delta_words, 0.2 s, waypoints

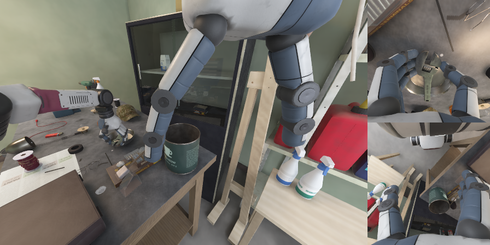R 45 72 111, 0 100 0, -100 0 0, 126, tips 0 -75 145, 23 74 147, 0 74 147, -23 74 147. L -349 385 514, 1 100 4, -98 2 -20, 48, tips 0 32 144, 23 -30 146, 0 -34 146, -23 -31 147. Camera 446, 0 47 88, 100 0 0

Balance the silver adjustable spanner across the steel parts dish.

R right 0 L right 1 down 5 tipaway 0 close 15t500470489i500516496m500522495r500517496
